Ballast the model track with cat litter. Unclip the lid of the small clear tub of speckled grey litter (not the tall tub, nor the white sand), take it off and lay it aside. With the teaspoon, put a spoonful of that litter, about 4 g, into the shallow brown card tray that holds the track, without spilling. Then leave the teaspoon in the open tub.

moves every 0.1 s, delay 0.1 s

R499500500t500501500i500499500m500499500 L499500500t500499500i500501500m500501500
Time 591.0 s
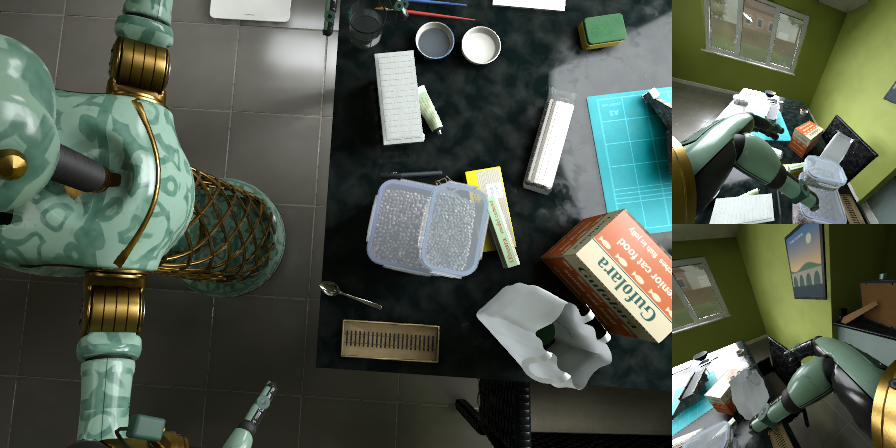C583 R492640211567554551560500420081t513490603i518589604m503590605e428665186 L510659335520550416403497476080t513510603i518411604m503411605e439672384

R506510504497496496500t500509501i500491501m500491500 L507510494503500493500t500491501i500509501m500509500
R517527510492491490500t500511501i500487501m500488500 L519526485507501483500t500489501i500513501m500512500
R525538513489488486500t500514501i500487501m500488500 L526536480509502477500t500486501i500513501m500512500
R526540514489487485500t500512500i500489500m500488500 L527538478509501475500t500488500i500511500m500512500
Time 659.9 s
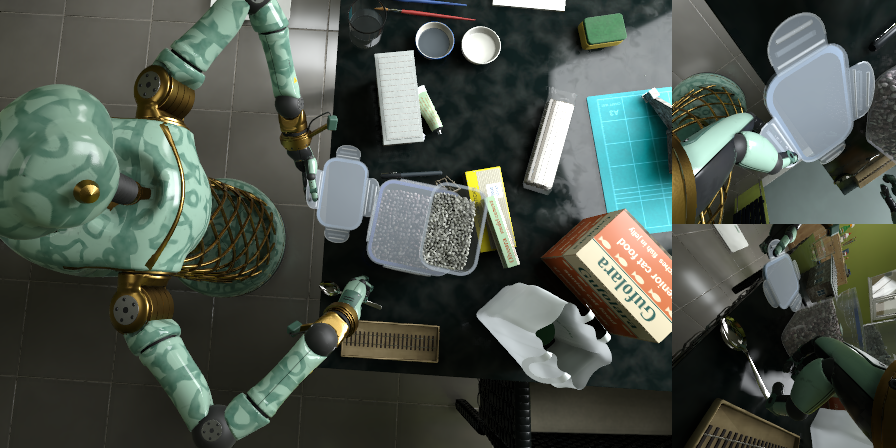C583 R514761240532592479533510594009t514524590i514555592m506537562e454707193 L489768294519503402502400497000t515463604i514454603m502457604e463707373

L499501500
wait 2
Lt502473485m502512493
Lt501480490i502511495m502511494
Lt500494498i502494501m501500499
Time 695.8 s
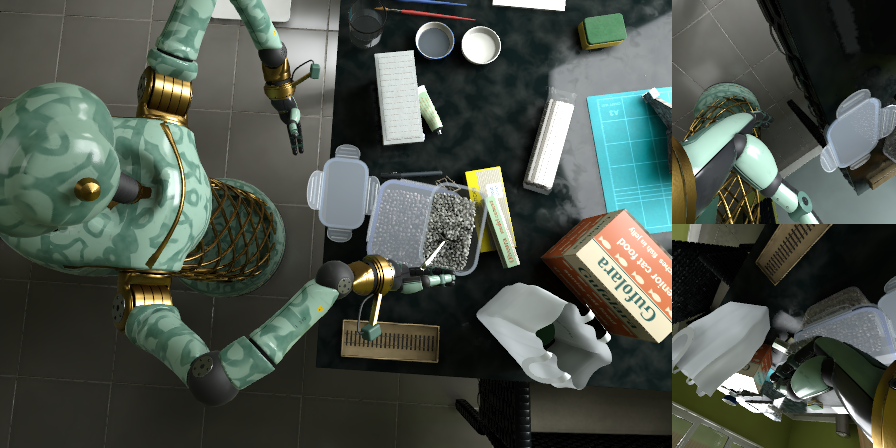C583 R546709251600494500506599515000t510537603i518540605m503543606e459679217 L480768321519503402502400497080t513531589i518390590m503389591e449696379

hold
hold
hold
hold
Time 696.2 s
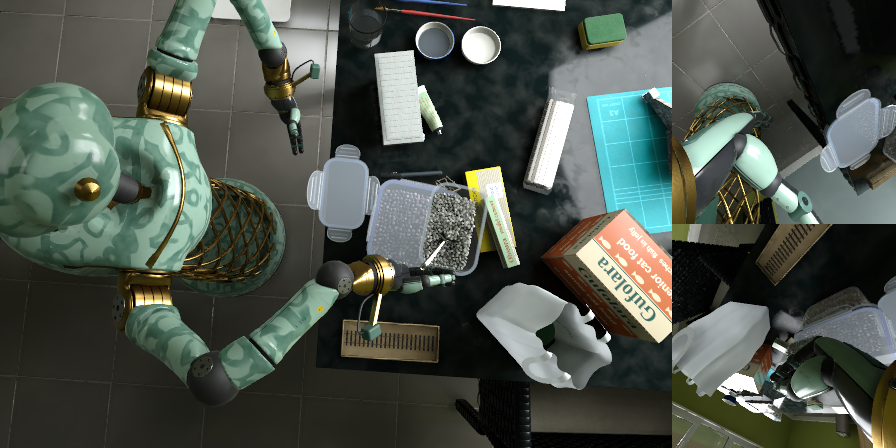C583 R546709251600494500506599515000t510537603i518540605m503543606e459679217 L480768321519503402502400497080t513531589i518390590m503389591e449696379

hold
hold
hold
hold
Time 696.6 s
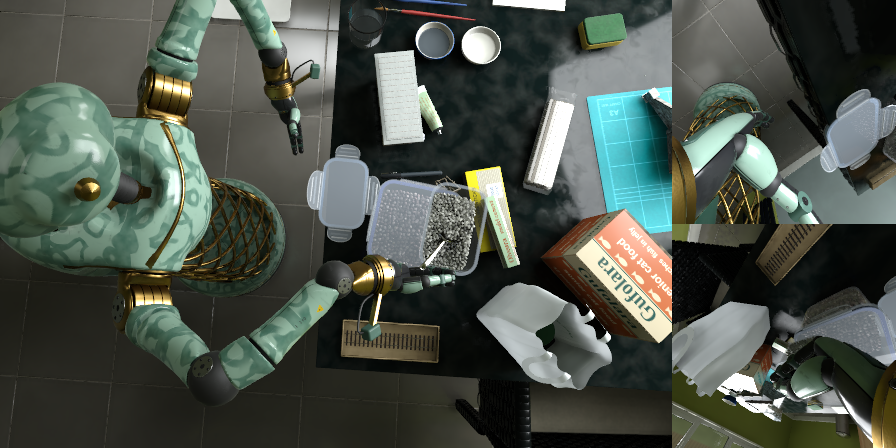C583 R546709251600494500506599515000t510537603i518540605m503543606e459679217 L480768321519503402502400497080t513531589i518390590m503389591e449696379

hold
hold
hold
Rt500501499
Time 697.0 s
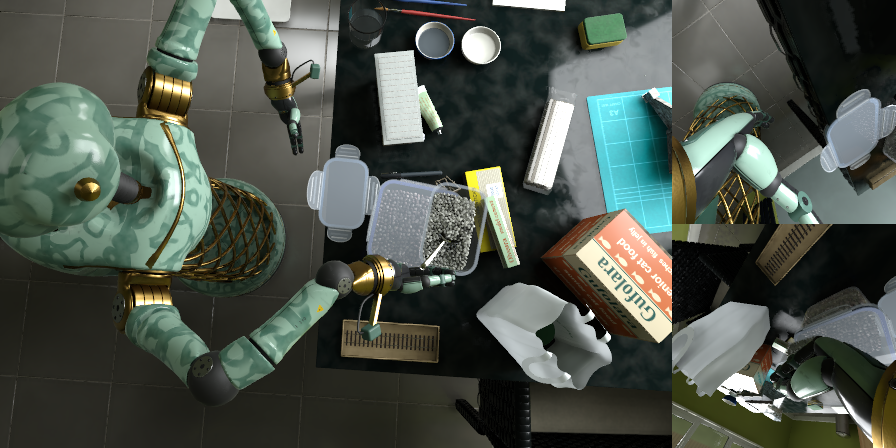C583 R546709251600494500506599515000t510537603i518540605m503543606e459679217 L480768321519503402502400497080t513531589i518390590m503389591e449696379

hold
hold
hold
hold
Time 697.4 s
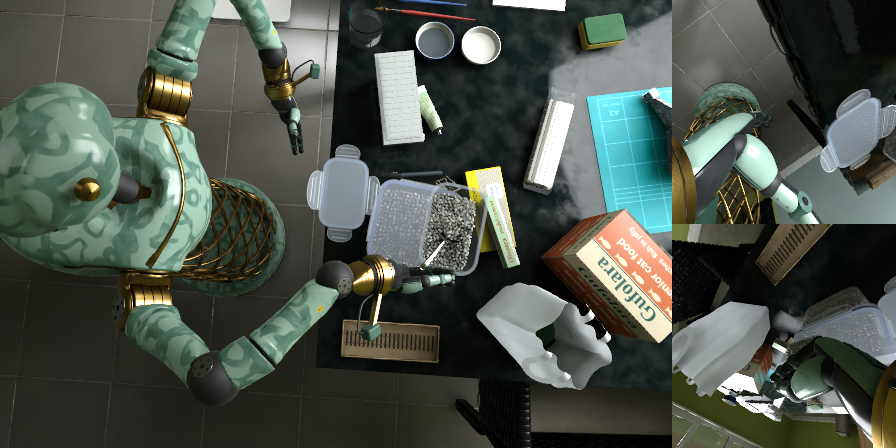C583 R546709251600494500506599515000t510537602i518540605m503543606e459679217 L480768321519503402502400497080t513531589i518390590m503389591e449696379

Rt500501500
hold
hold
hold
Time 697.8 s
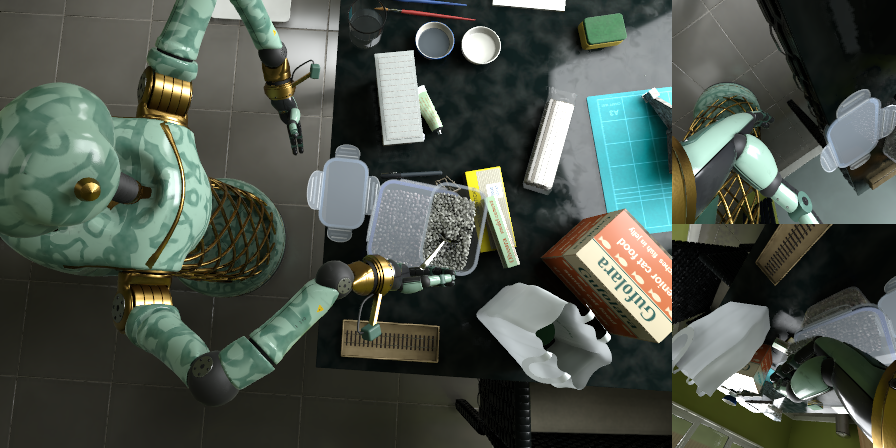C583 R546709251600494500506599515000t510537602i518540605m503543606e459679217 L480768321519503402502400497080t513531589i518390590m503389591e449696379

hold
hold
hold
hold
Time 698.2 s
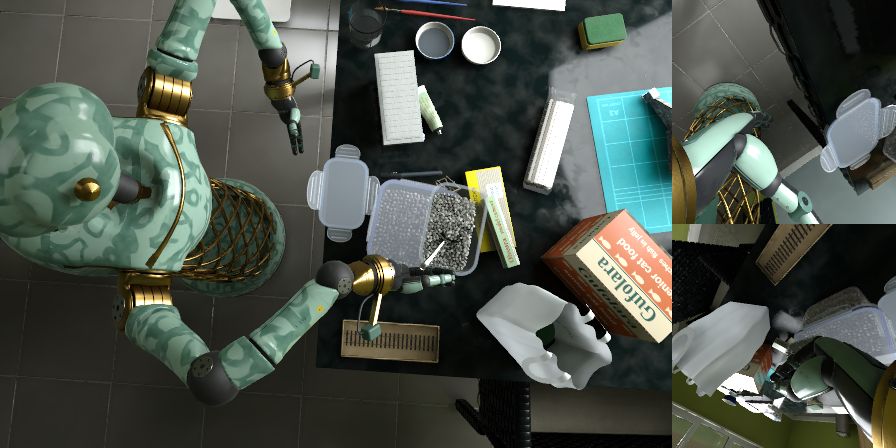C583 R546709251600494500506599515000t510537602i518540605m503543606e459679217 L480768321519503402502400497080t513531589i518390590m503389591e449696379

hold
hold
hold
hold
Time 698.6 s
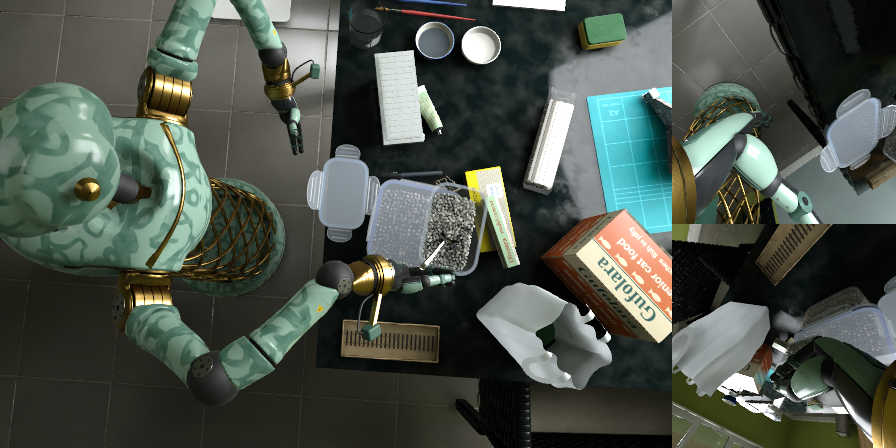C583 R546709251600494500506599515000t510537602i518540605m503543606e459679217 L480768321519503402502400497080t513531589i518390590m503389591e449696379

hold
hold
hold
hold
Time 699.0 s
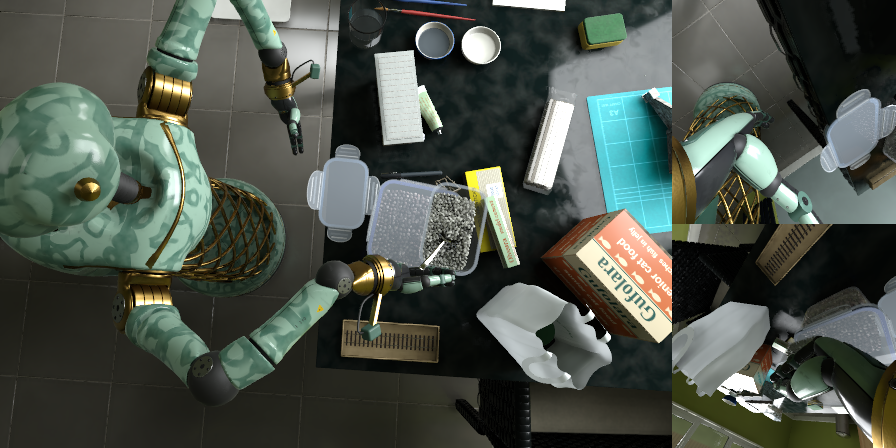C583 R546709251600494500506599515000t510537602i518540605m503543606e459679217 L480768321519503402502400497080t513531589i518390590m503389591e449696379

hold
hold
hold
hold
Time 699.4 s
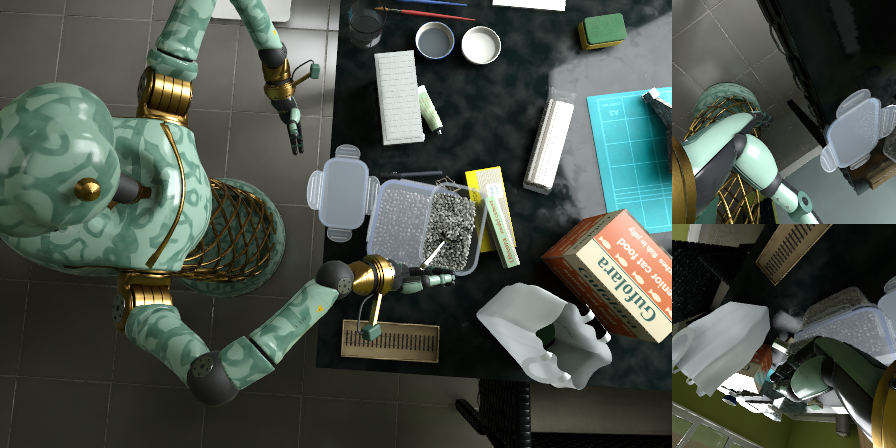C583 R546709251600494500506599515000t510537602i518540605m503543606e459679217 L480768321519503402502400497080t513531589i518390590m503389591e449696379

hold
hold
hold
hold
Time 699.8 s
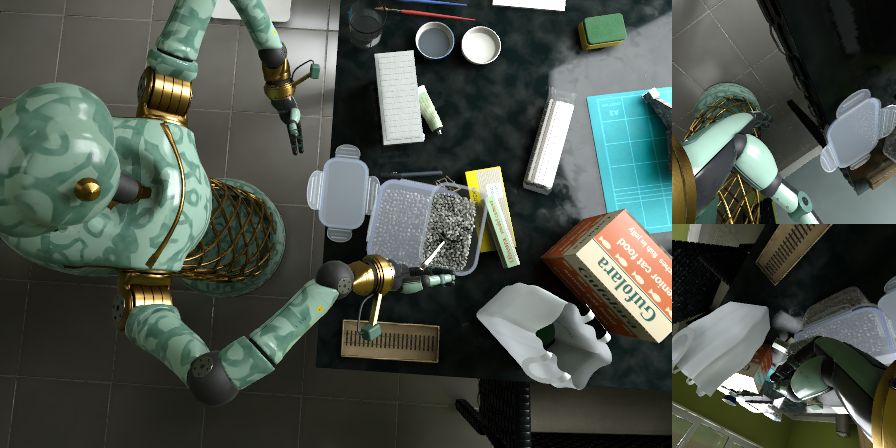C583 R546709251600494500506599515000t510537602i518540605m503543606e459679217 L480768321519503402502400497080t513531589i518390590m503389591e449696379

hold
hold
hold
hold
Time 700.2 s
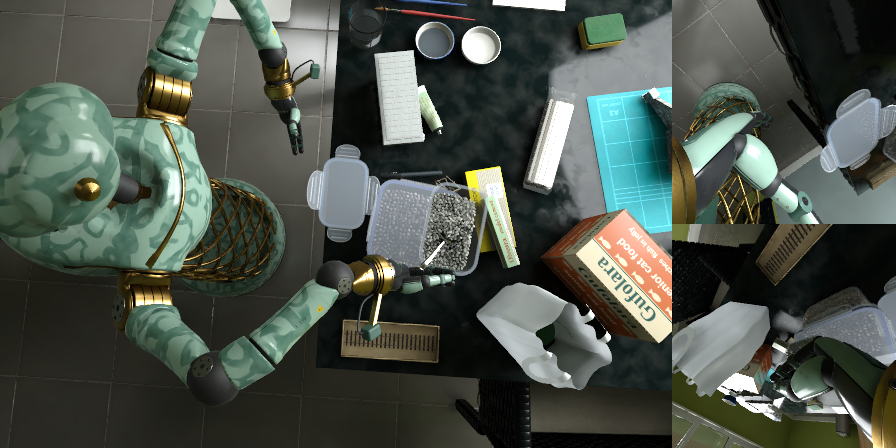C583 R546709251600494500506599515000t510537602i518540605m503543606e459679217 L480768321519503402502400497080t513531589i518390590m503389591e449696379

hold
hold
hold
hold
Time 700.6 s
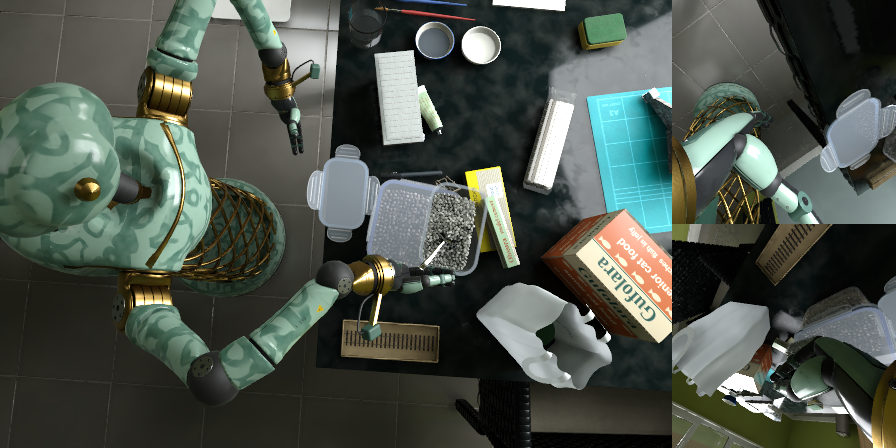C583 R546709251600494500506599515000t510537602i518540605m503543606e459679217 L480768321519503402502400497080t513531589i518390590m503389591e449696379

hold
hold
hold
hold
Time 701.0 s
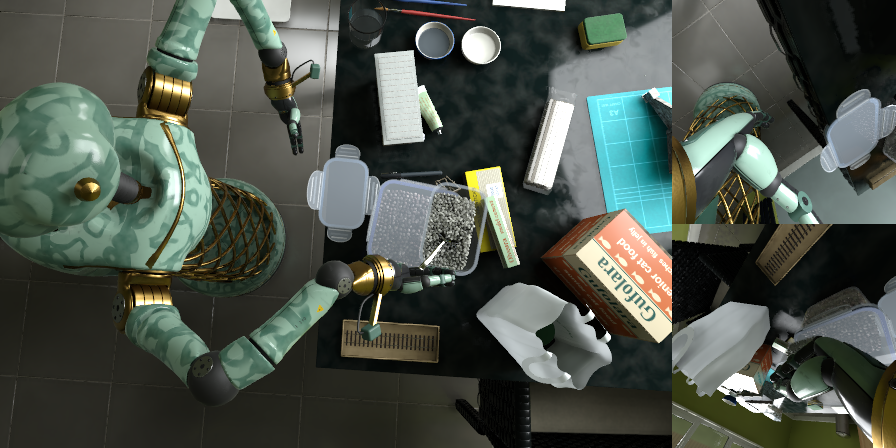C583 R546709251600494500506599515000t510537602i518540605m503543606e459679217 L480768321519503402502400497080t513531589i518390590m503389591e449696379

hold
hold
hold
hold
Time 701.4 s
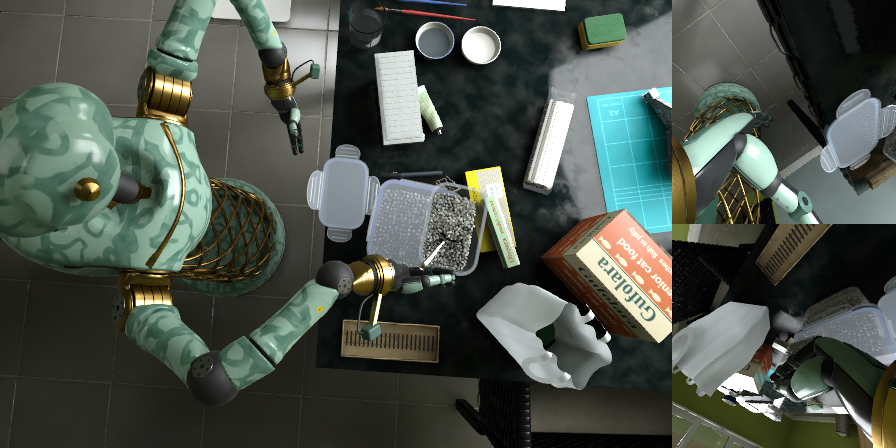C583 R546709251600494500506599515000t510537602i518540605m503543606e459679217 L480768321519503402502400497080t513531589i518390590m503389591e449696379

hold
hold
hold
hold
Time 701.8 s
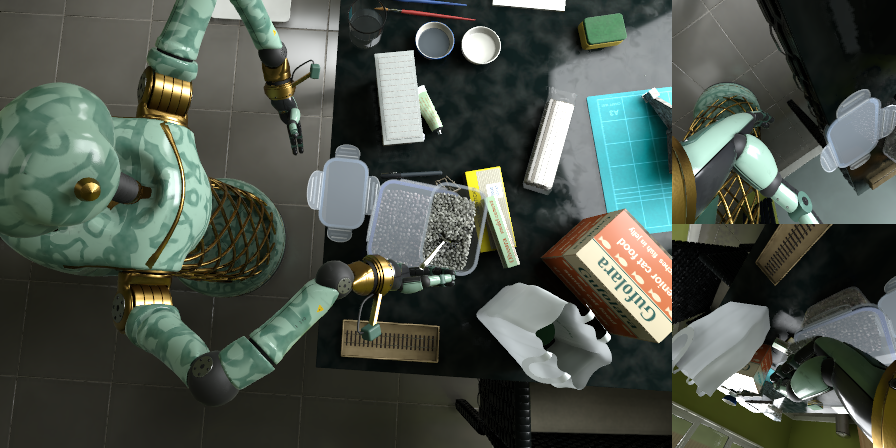C583 R546709251600494500506599515000t510537602i518540605m503543606e459679217 L480768321519503402502400497080t513531589i518390590m503389591e449696379

hold
Rt500502500
hold
hold
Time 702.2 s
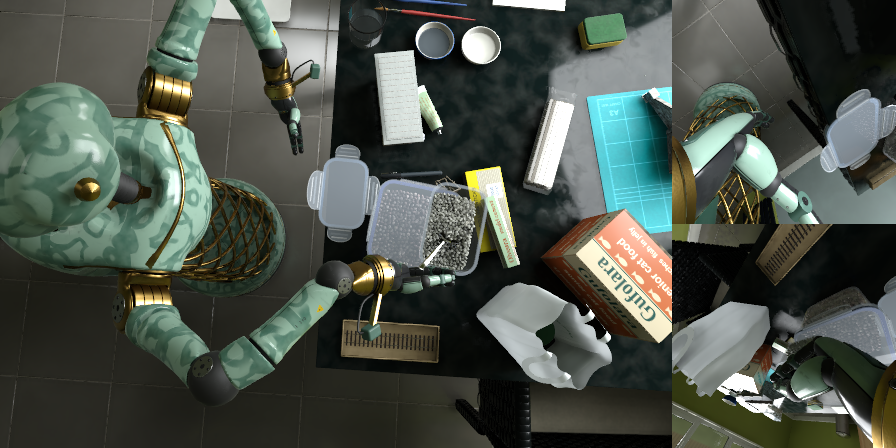C583 R546709251600494500506599515000t510537603i518540605m503543606e459679217 L480768321519503402502400497080t513531589i518390590m503389591e449696379

hold
hold
Rt500501499
hold
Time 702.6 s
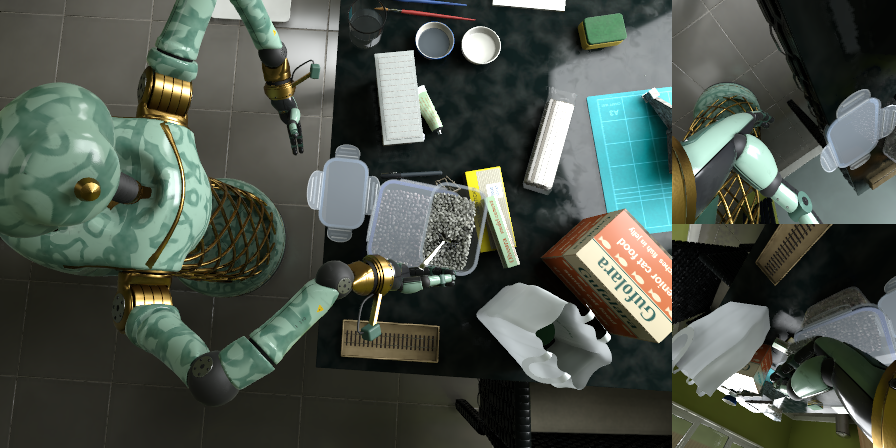C583 R546709251600494500506599515000t510537603i518541605m503543606e459679217 L480768321519503402502400497080t513531589i518390590m503389591e449696379

hold
R501498501
R503496503
R505496502
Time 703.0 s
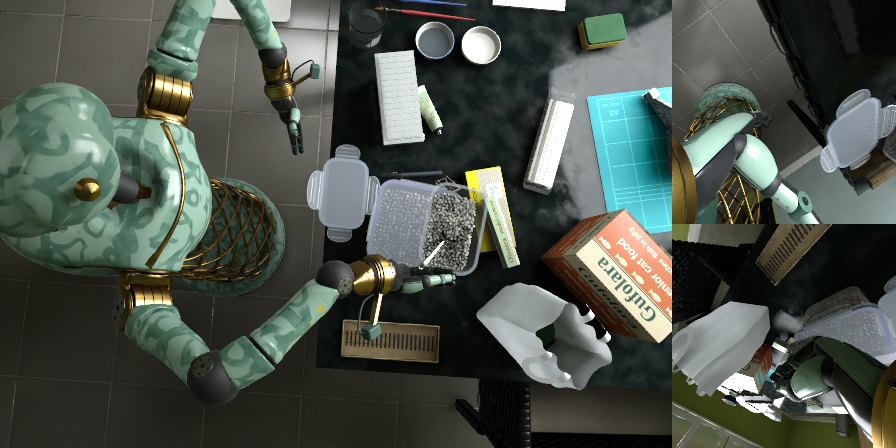C583 R547708251600494500506599515000t510537602i518541605m503543606e460679217 L480768320519503402502400497080t513531589i518390590m503389591e449696379

R506497500
R508498497
R509499494
R510499492
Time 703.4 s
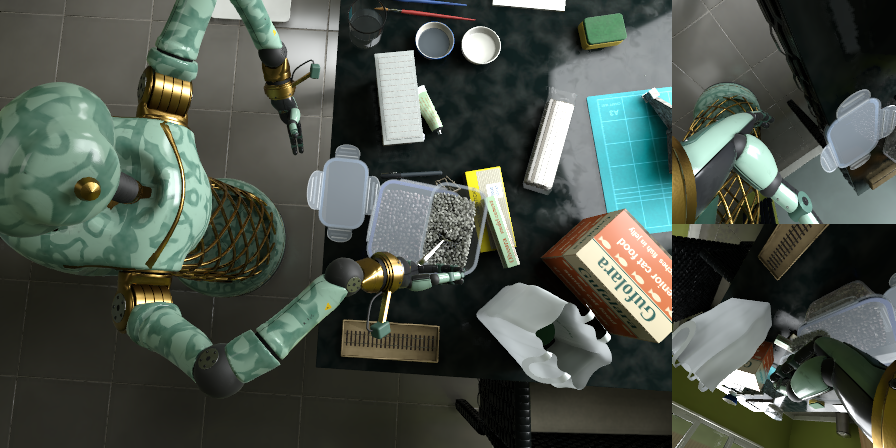C583 R550707252600494500506599515000t510537602i518541605m503543606e461680219 L480768321519503402502400497080t513531589i518390590m503389591e449696379

R511500492
R511500493
R511500494
R510500495
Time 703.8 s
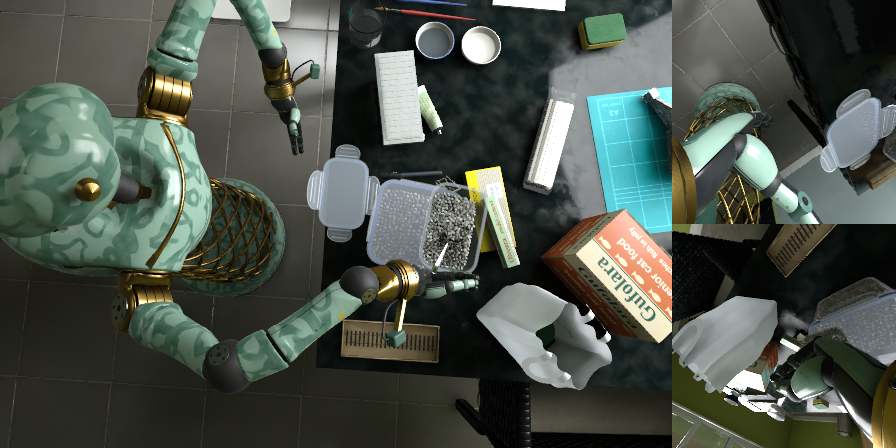C583 R556707249600494500506599515000t510537602i518541605m503543606e464683220 L480768320519503402502400497080t513531589i518390590m503389591e449696379

R509501495
R505502494
R501503494
R498503492
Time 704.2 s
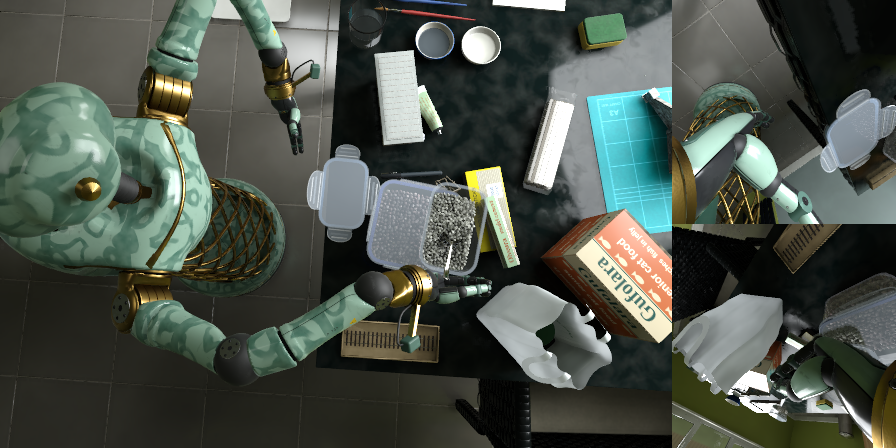C583 R560707247600494500506599515000t510537602i518541605m503543606e466686222 L480768321519503402502400497080t513531589i518390590m503389591e449696379

R497502489
R496501487
R495500487
R496500490
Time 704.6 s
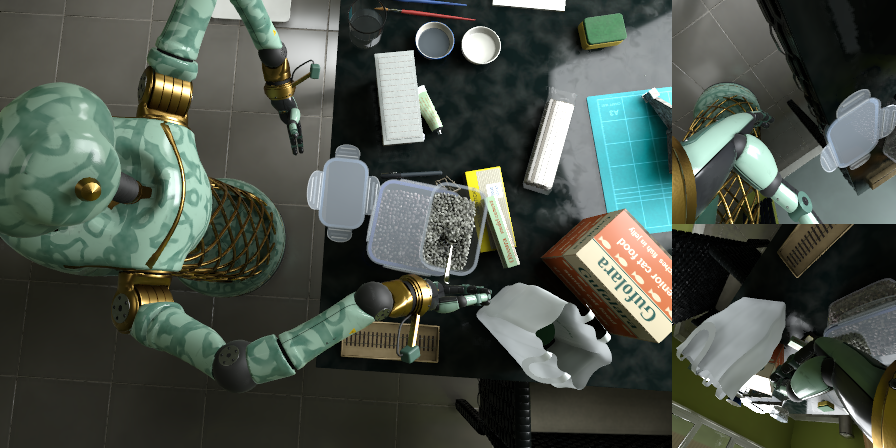C583 R560708243600494500506599515000t510537602i518541605m503543606e466686219 L480768320519503402502400497080t513531589i518390590m503389591e449696379

hold
hold
hold
hold
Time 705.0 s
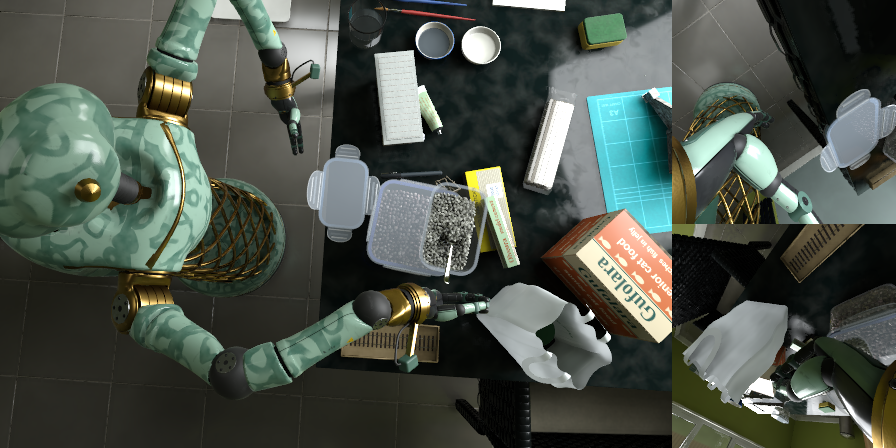C583 R560708240600494500506599515000t510537602i518541605m503543606e465686217 L480768320519503402502400497080t513531589i518390590m503389591e449696379

hold
hold
hold
hold
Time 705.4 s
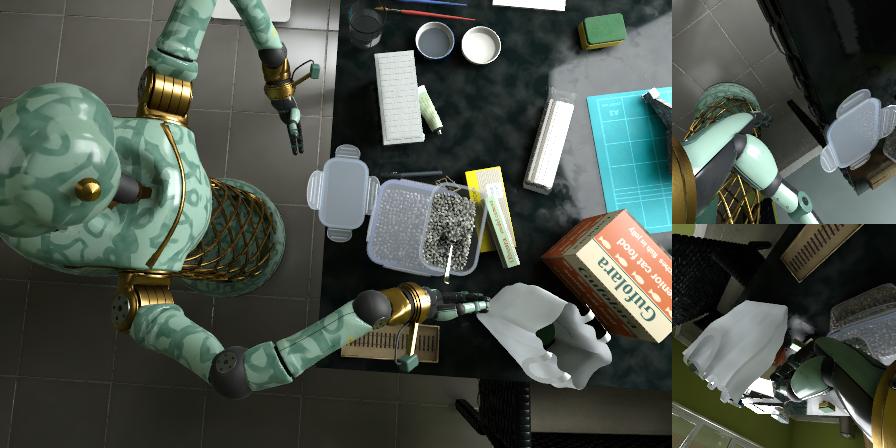C583 R560708241600494500506599515000t510537602i518541605m503543606e465686217 L480768320519503402502400497080t513531589i518390590m503389591e449696379

hold
hold
hold
R494500500496501501500i500498499e502502502
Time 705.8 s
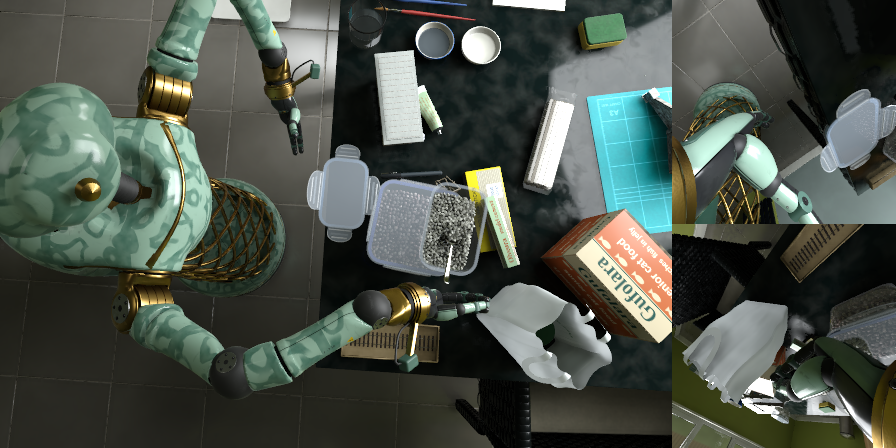C583 R560708241600494500506599515000t510537602i518541605m503543606e465686217 L480768320519503402502400497080t513531589i518390590m503389591e449696379

R490500500492503502500t500499500i500501500m500501499
R487501501488504503500t500491501i500508501m500508500
R485502502485505503500t500484501i500515501m500513500
R484502502484506503500t501484502i500515501m501512500
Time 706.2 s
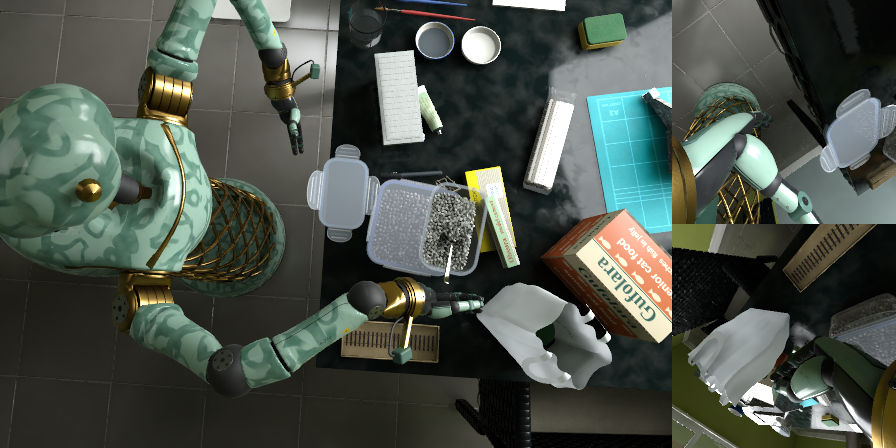C583 R556708241600496497504600503000t510535602i518542605m503545605e464684219 L480768320519503402502400497080t513531589i518390590m503389591e449696379

R484502501484507504500t501490501i500511500m501508500
R484502501484506504500
R484501502484506503500t501499500m500502500
R484502503484506503500t501500500i499501500
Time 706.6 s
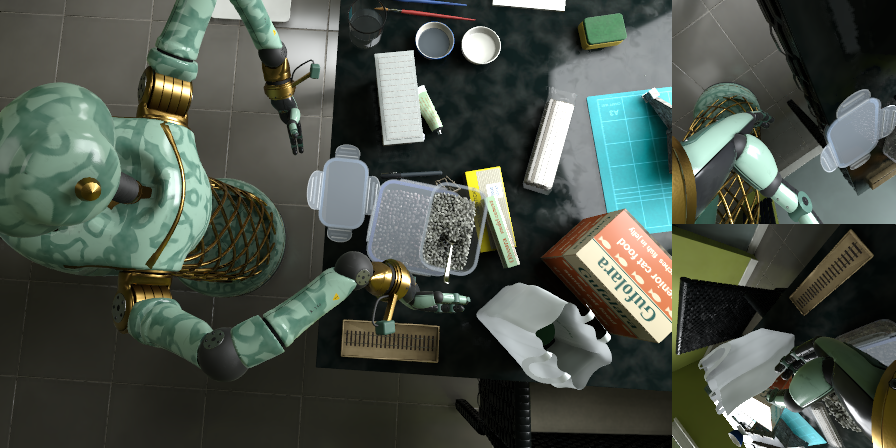C583 R550709242599499489498598478024t511520604i518557606m504557606e462679225 L480768321519503402502400497080t513531589i518390590m503389591e449696379

R485503505484507504500e504499520
R487503508484507504500t501500500
R490505512485506504500
R492506515485506504500
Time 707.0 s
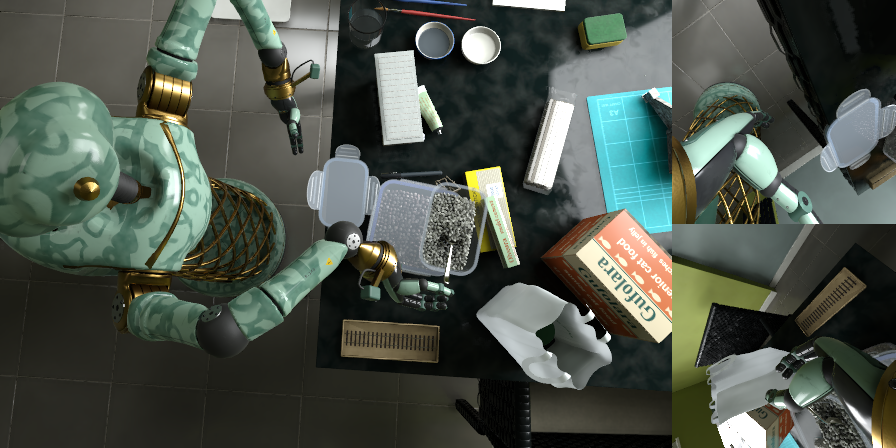C583 R544710244598500479490589455025t512520604i518558606m504558605e463677234 L480768320519503402502400497080t513531589i518390590m503389591e449696379

R492506517485505503500
R494506516487505503500
R497505513489504502500
R502504507493503501500
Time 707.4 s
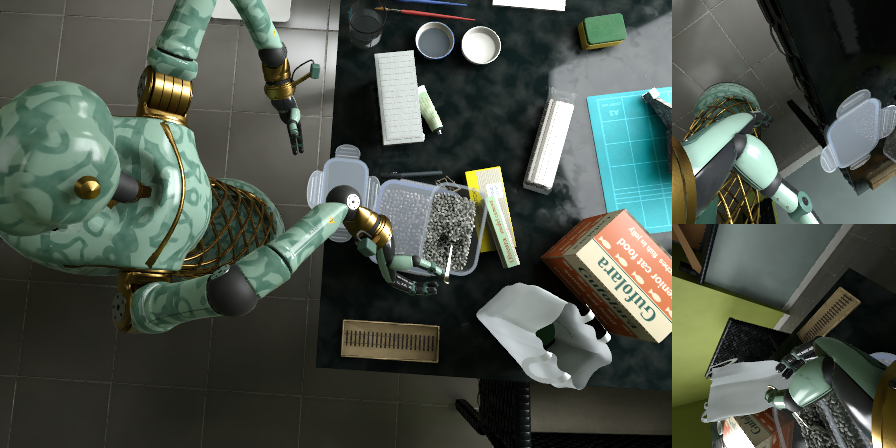C583 R541713251596500471481576438025t512520604i518558606m504558605e465681248 L480768321519503402502400497080t513531589i518390590m503389591e449696379

R506503501497501501500
R509502498
R509501496499500500500
R505500497
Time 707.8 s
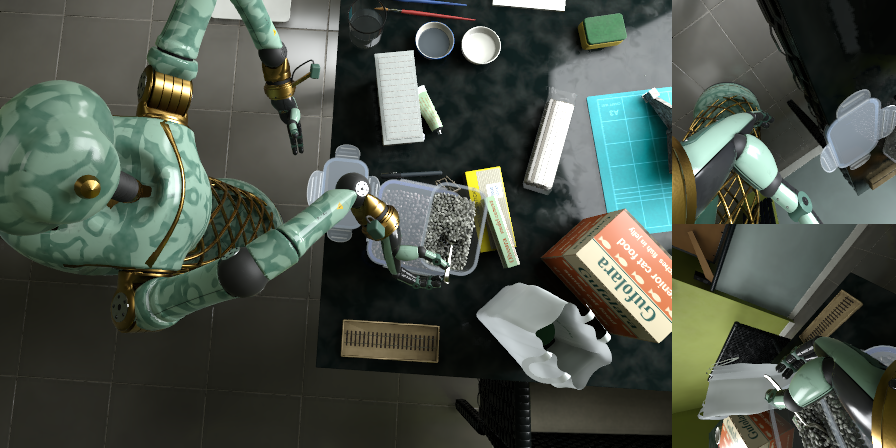C583 R544714253595499468478571433025t512520604i518558606m504558605e467686253 L480768320519503402502400497080t513531589i518390590m503389591e449696379

hold
hold
hold
hold
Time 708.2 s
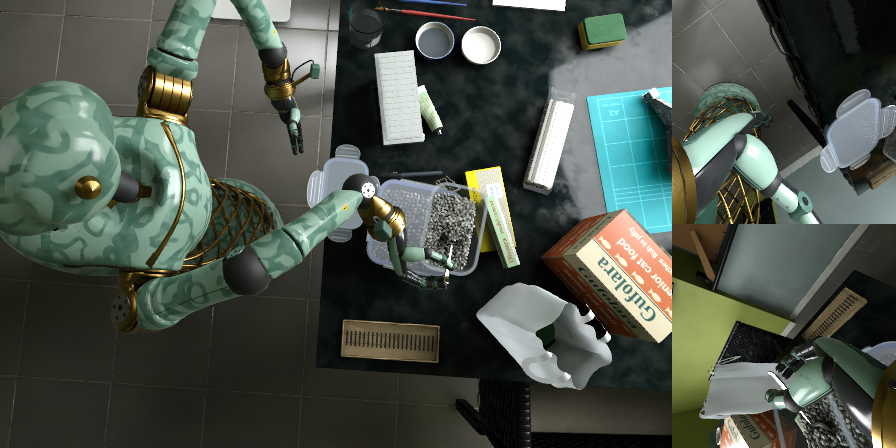C583 R546714253595499468478570432025t512520604i518558606m504558605e468688253 L480768321519503402502400497080t513531589i518390590m503389591e449696379

hold
R498500498
R498500497
hold
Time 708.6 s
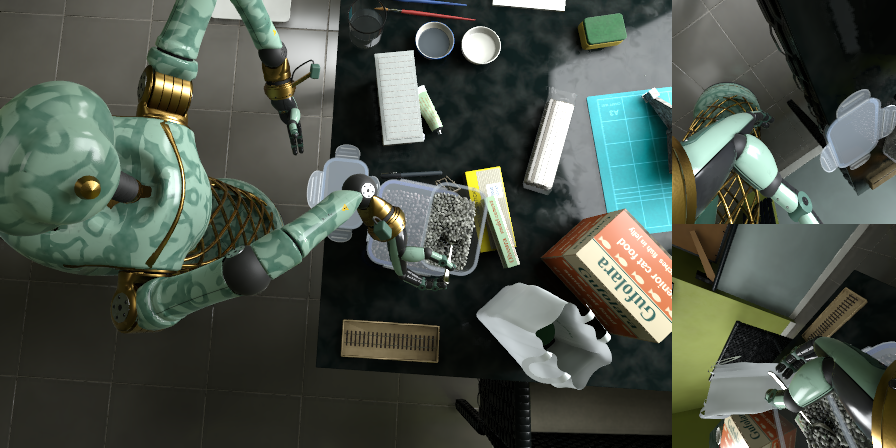C583 R546714253595499468478570432025t512520604i518558606m504558605e468688253 L480768321519503402502400497080t513531589i518390590m503389591e449696379

hold
hold
hold
hold
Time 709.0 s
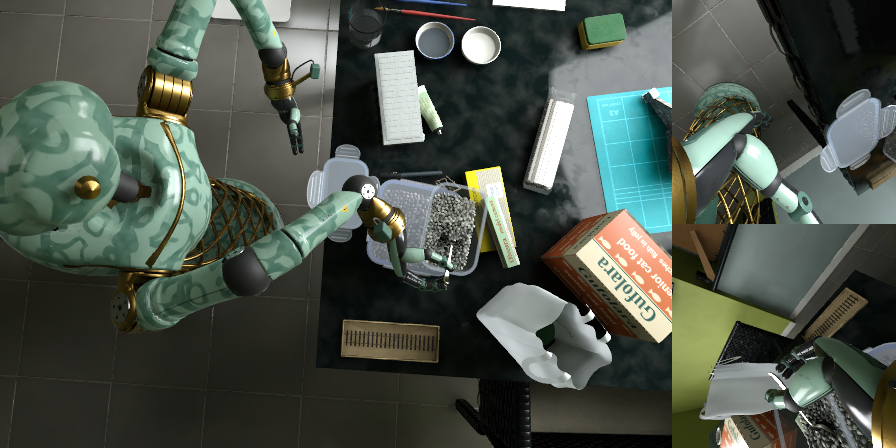C583 R546714253595499468478570432025t512520604i518558606m504558605e468687253 L480768321519503402502400497080t513531589i518390590m503389591e449696379

hold
hold
hold
Rt501502501i500496500m500496500
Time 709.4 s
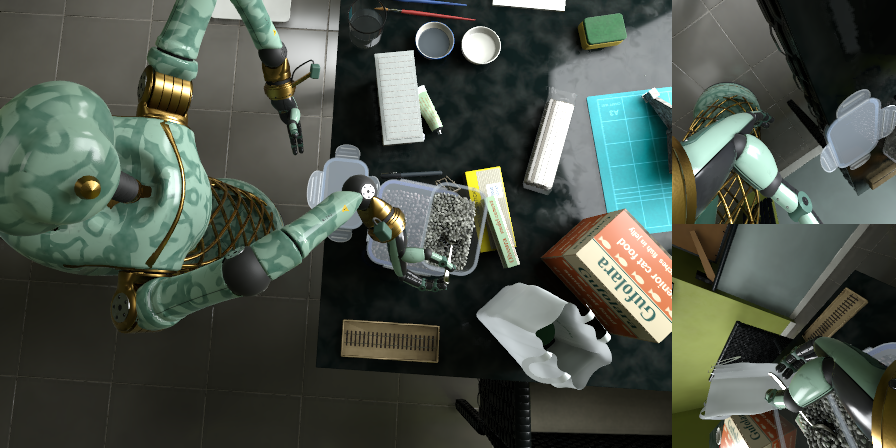C583 R546714253595499468478570432025t512520604i518558606m504558605e468687253 L480768321519503402502400497080t513531589i518390590m503389591e449696379

Rt501504501i500494500m500495500
Rt501504500i500494500m500495500
Rt500506500i500493500m500494500
Rt500506500i500494500m500494500
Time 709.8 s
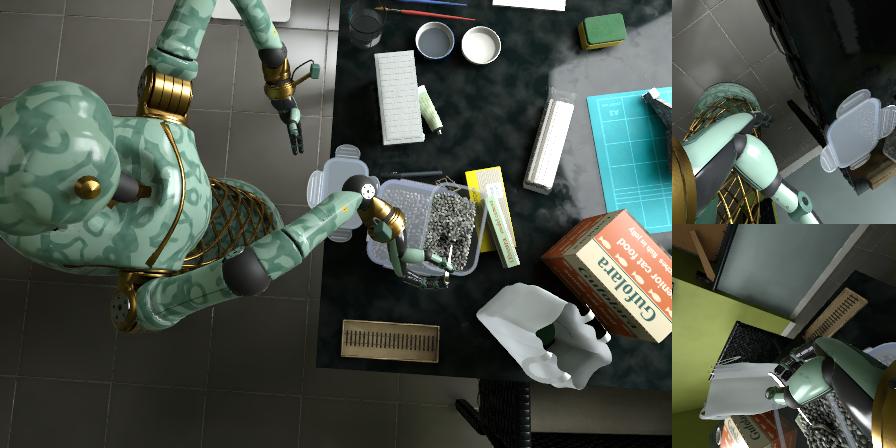C583 R546714253595499468478570432016t513524605i518552606m504553606e468687253 L480768321519503402502400497080t513531589i518390590m503389591e449696379

Rt500505500i500493500m500494500
Rt500505500i500493500m500494500
Rt500505500i500494500m500494500
Rt500505499
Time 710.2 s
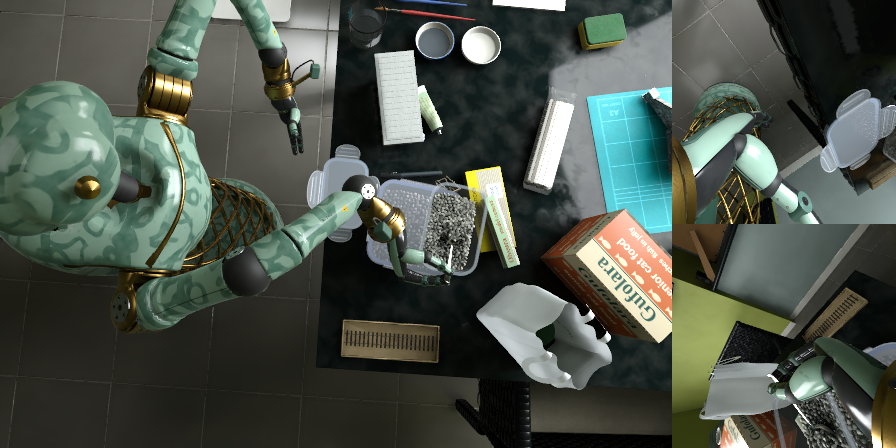C583 R546714253595499468478570432004t513529605i518546606m504546606e468687253 L480768321519503402502400497080t513531589i518390590m503389591e449696379

Ri500497499m500499499
Rt500505498i500496499m500499499
Rt501510497i499494498m500498498
hold
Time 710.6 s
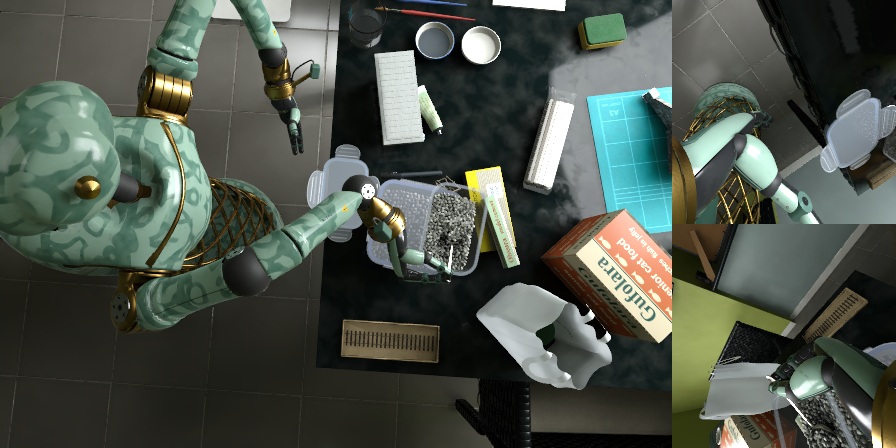C583 R546714253595499468478570432000t513531605i518542606m504543605e468687253 L480768321519503402502400497080t513531589i518390590m503389591e449696379

Ri499494498m500497499
hold
hold
Rt501511496i500492497
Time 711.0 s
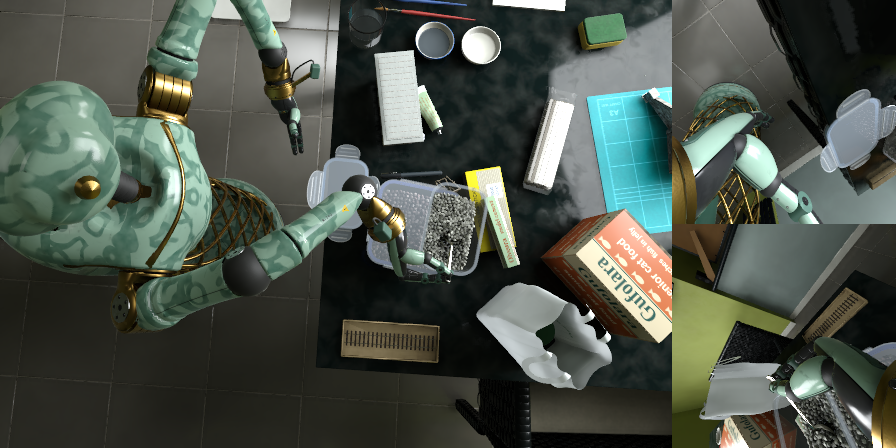C583 R546714253595499468478570432000t513532605i517542606m503543605e468687253 L480768321519503402502400497080t513531589i518390590m503389591e449696379

Rt502517493i499488495m501495497
Rt502520492i499487494m501494497
Ri499486494
hold
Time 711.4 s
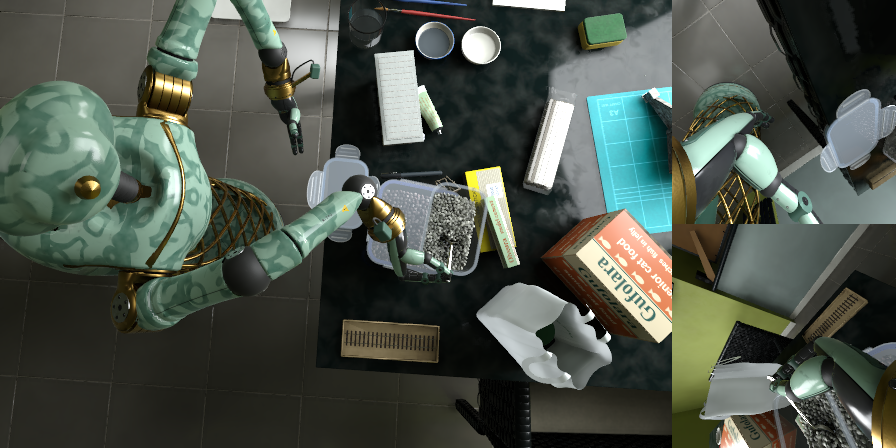C583 R546714253595499468478570432000t512532604i515542605m504542605e468687253 L480768321519503402502400497080t513531589i518390590m503389591e449696379

hold
hold
hold
hold
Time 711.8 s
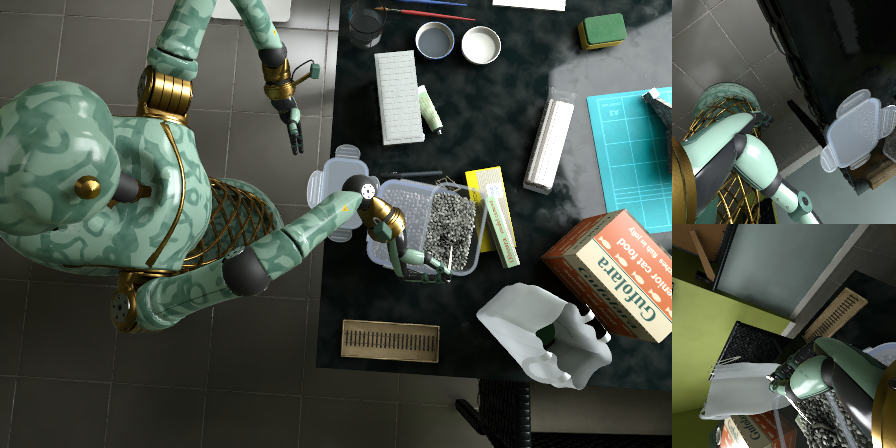C583 R546714253595499468478570432000t513532605i518541605m504542605e468687253 L480768321519503402502400497080t513531589i518390590m503389591e449696379

hold
hold
hold
hold
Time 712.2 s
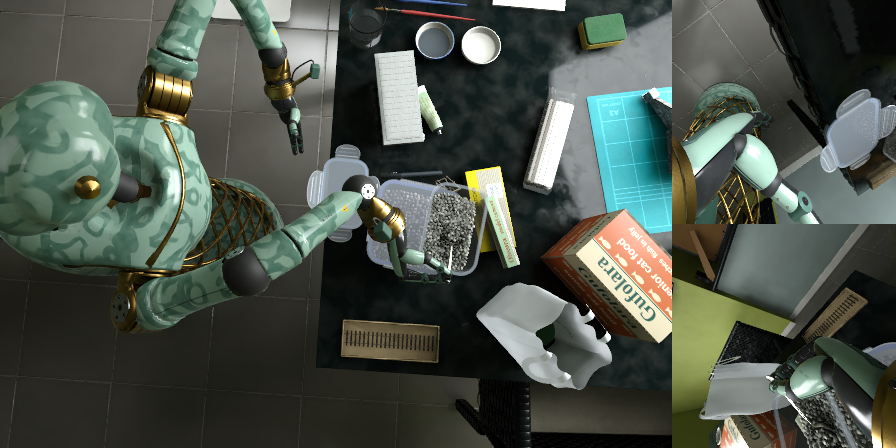C583 R546714253595499468478571433000t513532605i519541605m504542605e468687253 L480768321519503402502400497080t513531589i518390590m503389591e449696379

hold
hold
hold
hold
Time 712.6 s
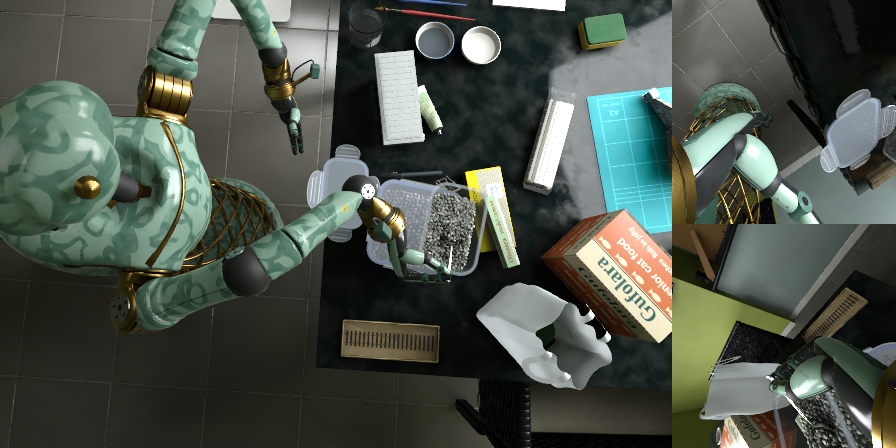C583 R546714253595499468478571433000t513532605i519541605m504542605e468687253 L480768321519503402502400497080t513531589i518390590m503389591e449696379

hold
Rt503520492i498488495m500494497
hold
hold
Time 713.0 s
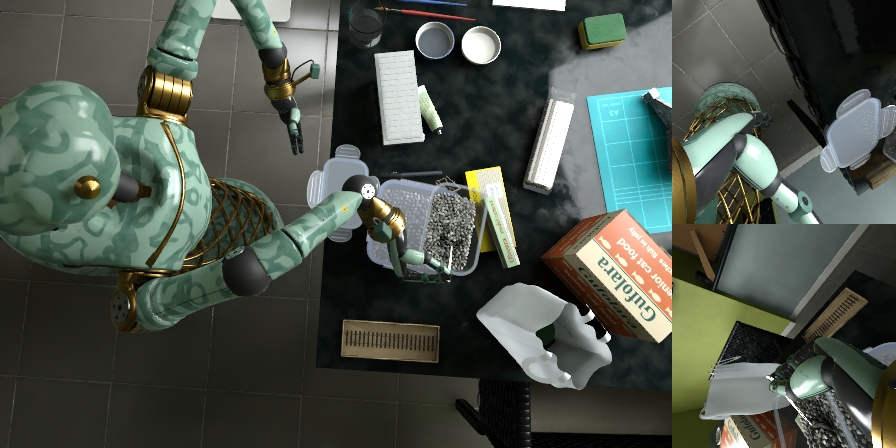C583 R546714253595499468478570433000t513532605i517542605m504542605e468687253 L480768321519503402502400497080t513531589i518390590m503389591e449696379

hold
hold
hold
hold
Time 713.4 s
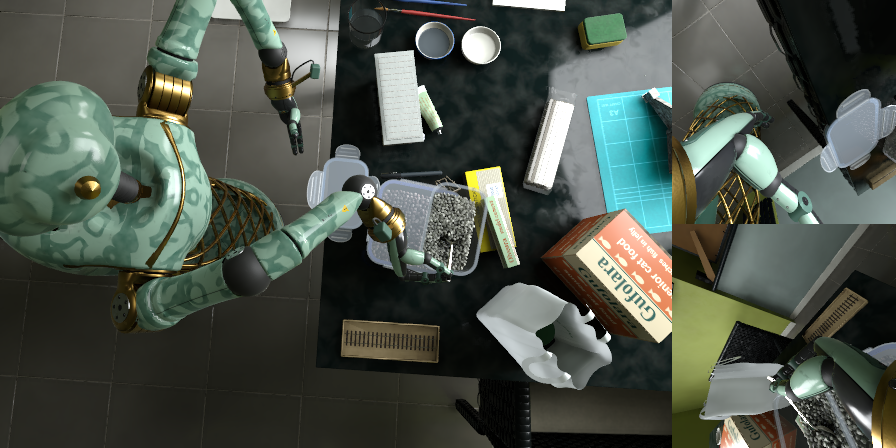C583 R546714253595499468478570432000t512532605i514542605m505542605e468687253 L480768320519503402502400497080t513531589i518390590m503389591e449696379

hold
hold
hold
hold
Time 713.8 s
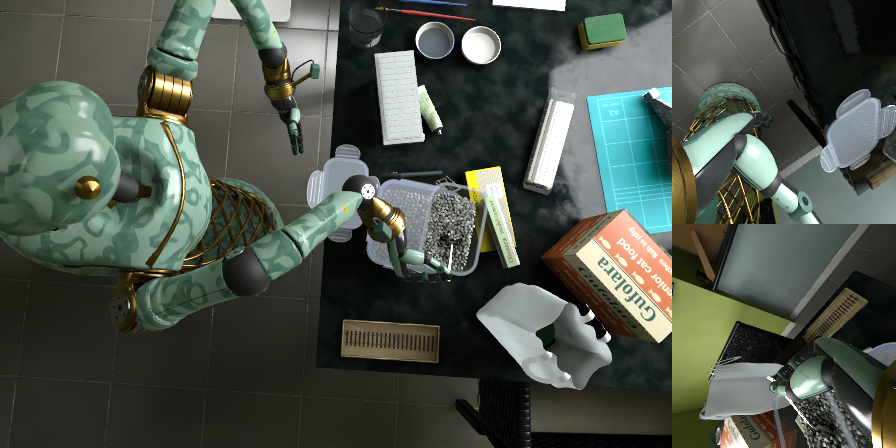C583 R546714253595499468478570432000t512532605i514542605m505542605e468687253 L480768321519503402502400497080t513531589i518390590m503389591e449696379

hold
Ri502487494m499494496
hold
hold
